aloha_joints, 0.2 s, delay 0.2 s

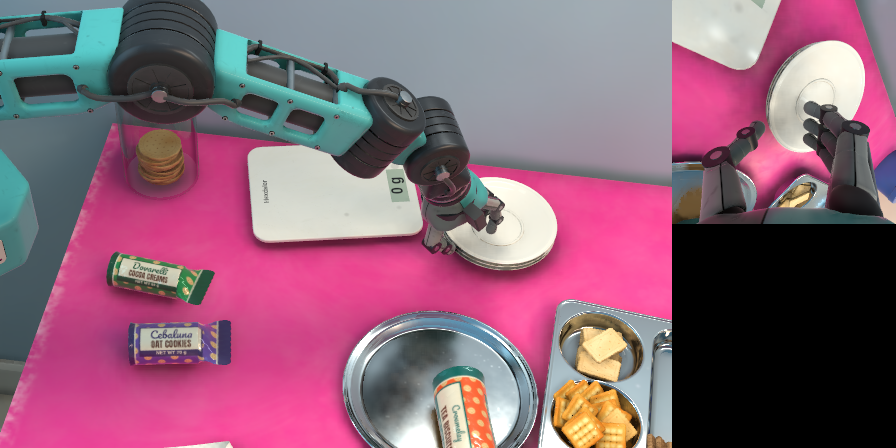R joints -53 75 48 -18 37 -24, 396 627 53, 0 40 -92, 0 92 40, 39, tips 0 -27 122, 19 26 123, 0 26 123, -19 26 123. Camera 987 -111 1090, -50 44 -74, 62 78 5
[-0.922, 1.307, 0.832, -0.312, 0.647, -0.414, 0.37, 0.000, -0.027, 0.122, 0.019, 0.026, 0.123, 0.000, 0.026, 0.123, -0.019, 0.026, 0.123]

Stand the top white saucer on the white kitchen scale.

[-0.922, 1.324, 0.832, -0.308, 0.632, -0.419, 0.37, 0.000, -0.028, 0.122, 0.019, 0.027, 0.123, 0.000, 0.027, 0.123, -0.019, 0.027, 0.123]
